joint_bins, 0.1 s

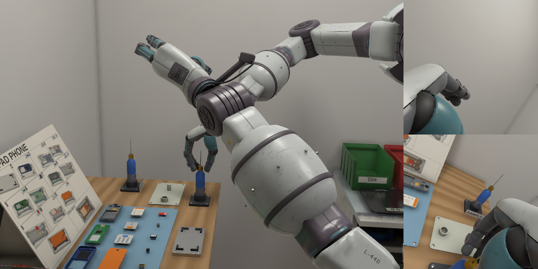R joints 103 60 -113 120 36 -69 94, 632 -277 128, -1 -2 -100, 96 -29 -1, 21, tips 21 37 153, 34 79 155, 9 79 155. L joints 35 40 -12 125 77 -23 51, 633 106 515, 16 -99 0, -89 -14 -42, 119, tips 21 14 152, 30 -130 154, 6 -130 154. Torso joints 530. Base. Camera 423 1155 630, 14 -95 -27, -99 -15 2

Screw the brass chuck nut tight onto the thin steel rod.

134 132 122 124 138 154 93 45 128 128 128 128 128 128 128 128 128 128 128 128 128 129 128 127 255 128 128 128 128 128 128 128 128 128 128 128 128 128
